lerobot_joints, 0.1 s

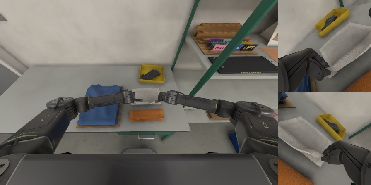R joints 53 47 -89 106 25 -58 78, 486 -161 202, -7 5 -100, 100 1 -7, 2, tips 14 45 103, 17 59 105, 4 61 105, -11 55 102, -23 57 91. L joints 53 28 -88 98 22 -70 83, 490 43 202, -7 -5 -100, -100 -1 7, 0, tips 13 -26 104, 18 -39 104, 3 -39 106, -11 -38 102, -23 -40 91. Torso joints 803. Base. Head 0 54. Camera 127 -1 825, 58 0 -82, 0 -100 0
{"right_j1.pos": 53.3, "right_j2.pos": 47.5, "right_j3.pos": -89.2, "right_j4.pos": 105.7, "right_j5.pos": 24.7, "right_j6.pos": -57.9, "right_j7.pos": 78.1, "right_grip.pos": 2, "right_thumb_x.pos": 14.2, "right_thumb_y.pos": 45.1, "right_thumb_z.pos": 102.7, "right_index_x.pos": 17.5, "right_index_y.pos": 58.6, "right_index_z.pos": 105.1, "right_middle_x.pos": 3.6, "right_middle_y.pos": 60.5, "right_middle_z.pos": 104.9, "right_ring_x.pos": -10.8, "right_ring_y.pos": 55.0, "right_ring_z.pos": 102.3, "right_little_x.pos": -23.4, "right_little_y.pos": 57.1, "right_little_z.pos": 91.3, "left_j1.pos": 53.0, "left_j2.pos": 28.0, "left_j3.pos": -88.3, "left_j4.pos": 98.2, "left_j5.pos": 22.3, "left_j6.pos": -69.9, "left_j7.pos": 83.4, "left_grip.pos": 0, "left_thumb_x.pos": 13.0, "left_thumb_y.pos": -25.9, "left_thumb_z.pos": 103.9, "left_index_x.pos": 17.9, "left_index_y.pos": -38.7, "left_index_z.pos": 104.3, "left_middle_x.pos": 3.1, "left_middle_y.pos": -38.7, "left_middle_z.pos": 105.7, "left_ring_x.pos": -10.8, "left_ring_y.pos": -37.9, "left_ring_z.pos": 102.0, "left_little_x.pos": -23.1, "left_little_y.pos": -39.9, "left_little_z.pos": 91.4, "t1.pos": 803.0, "forward.pos": 0.0, "left.pos": 0.0, "turn_left.pos": 0.0, "pan.pos": -0.1, "tilt.pos": 54.5}

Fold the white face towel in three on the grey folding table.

{"right_j1.pos": 55.6, "right_j2.pos": 45.5, "right_j3.pos": -89.8, "right_j4.pos": 100.9, "right_j5.pos": 33.1, "right_j6.pos": -56.7, "right_j7.pos": 72.7, "right_grip.pos": 0, "right_thumb_x.pos": 17.3, "right_thumb_y.pos": 71.3, "right_thumb_z.pos": 86.1, "right_index_x.pos": 17.0, "right_index_y.pos": 40.4, "right_index_z.pos": 99.6, "right_middle_x.pos": 3.8, "right_middle_y.pos": 52.5, "right_middle_z.pos": 102.6, "right_ring_x.pos": -10.8, "right_ring_y.pos": 55.7, "right_ring_z.pos": 102.2, "right_little_x.pos": -23.2, "right_little_y.pos": 57.4, "right_little_z.pos": 91.6, "left_j1.pos": 54.2, "left_j2.pos": 26.4, "left_j3.pos": -87.4, "left_j4.pos": 92.8, "left_j5.pos": 29.4, "left_j6.pos": -67.8, "left_j7.pos": 78.3, "left_grip.pos": 0, "left_thumb_x.pos": 17.0, "left_thumb_y.pos": -58.0, "left_thumb_z.pos": 88.5, "left_index_x.pos": 14.8, "left_index_y.pos": -21.3, "left_index_z.pos": 94.9, "left_middle_x.pos": 4.7, "left_middle_y.pos": -28.2, "left_middle_z.pos": 99.7, "left_ring_x.pos": -10.8, "left_ring_y.pos": -38.6, "left_ring_z.pos": 102.0, "left_little_x.pos": -23.6, "left_little_y.pos": -40.0, "left_little_z.pos": 92.2, "t1.pos": 803.0, "forward.pos": 0.1, "left.pos": 0.2, "turn_left.pos": 0.0, "pan.pos": 0.0, "tilt.pos": 54.5}
